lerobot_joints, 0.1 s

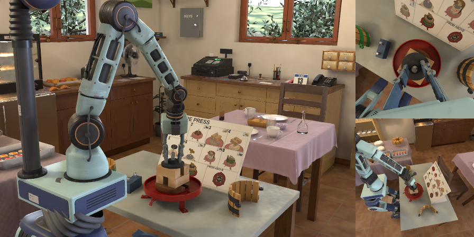R joints 36 13 21 131 15 31 -72, 414 -49 179, 18 17 -97, 70 -72 0, 39. Torso joints 328. Base. Camera -727 -914 674, 78 58 -23, 60 -80 1
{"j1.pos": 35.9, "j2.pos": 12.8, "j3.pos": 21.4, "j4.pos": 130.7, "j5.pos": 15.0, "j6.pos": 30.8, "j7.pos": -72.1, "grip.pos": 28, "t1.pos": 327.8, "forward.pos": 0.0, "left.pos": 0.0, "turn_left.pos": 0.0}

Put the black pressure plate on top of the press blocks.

{"j1.pos": 35.9, "j2.pos": 12.9, "j3.pos": 21.4, "j4.pos": 130.6, "j5.pos": 15.0, "j6.pos": 30.8, "j7.pos": -72.1, "grip.pos": 38, "t1.pos": 327.8, "forward.pos": -0.2, "left.pos": 0.2, "turn_left.pos": 0.0}
